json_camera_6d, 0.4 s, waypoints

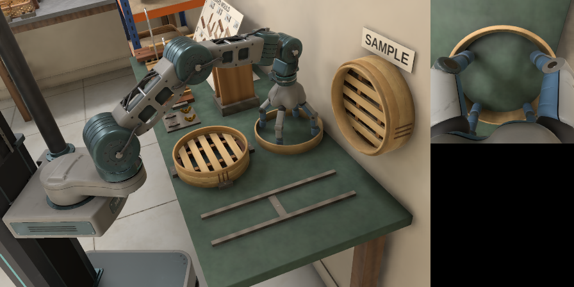R 226 -51 1178, 15 79 60, 89 16 -43, 145, tips 0 -82 157, 82 0 158, 0 82 157, -82 0 157. Base. Camera 720, -15 -79 -59
{"arm": {"position": [0.226, -0.051, 1.178], "rotation": [0.435, -0.593, 0.678, 0.888, 0.160, -0.431], "gripper": 0.145, "thumb": [0.000, -0.082, 0.157], "index": [0.082, 0.000, 0.158], "middle": [0.000, 0.082, 0.157], "ring": [-0.082, 0.000, 0.157]}, "base": [0.000, 0.000, 0.000]}

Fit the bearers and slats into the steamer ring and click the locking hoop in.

{"arm": {"position": [0.226, -0.050, 1.179], "rotation": [0.435, -0.594, 0.677, 0.888, 0.160, -0.431], "gripper": 0.160, "thumb": [0.000, -0.092, 0.158], "index": [0.094, 0.000, 0.158], "middle": [0.000, 0.093, 0.157], "ring": [-0.094, 0.000, 0.157]}, "base": [0.000, 0.000, 0.000]}
